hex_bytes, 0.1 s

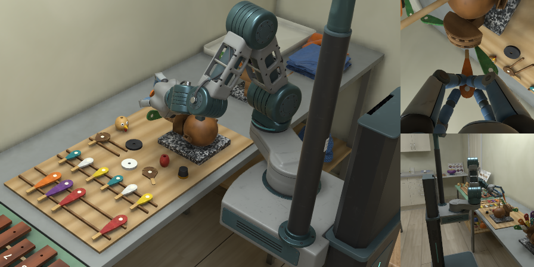R -66 906 1522, -28 48 83, -92 10 -37, 26, tips 0 -13 156, 9 0 157, 0 32 158, -32 0 158. Base. Camera 1114, 3 56 83, 100 -6 0

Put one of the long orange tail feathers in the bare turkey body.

8097FD80B8057F57F8EEC800800800800800800800800800800800800800800800
